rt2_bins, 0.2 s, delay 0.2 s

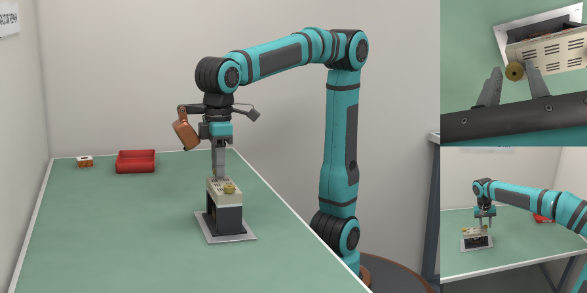R 491 341 984, 0 0 -100, -7 100 0, 35. Camera 649 1530 1359, -13 -96 -26, -99 14 0

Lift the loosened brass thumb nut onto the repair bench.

0 128 128 128 128 128 144 255
